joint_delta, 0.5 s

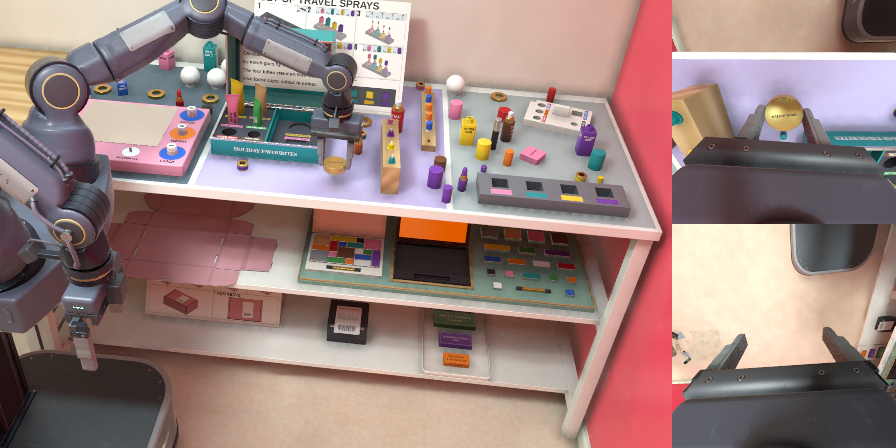R joints -6 6 -23 128 -25 43 1, 311 -310 928, 0 0 -100, 0 100 0, 110. L joints 31 61 34 56 -52 71 90, 611 371 837, 0 0 -100, -100 10 0, 53. Torso joints 512. Base. Camera 693 -1064 1749, -4 79 -61, 100 8 5

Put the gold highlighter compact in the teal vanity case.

R501502500500501498500500 L645394529579531502428494 B500500500
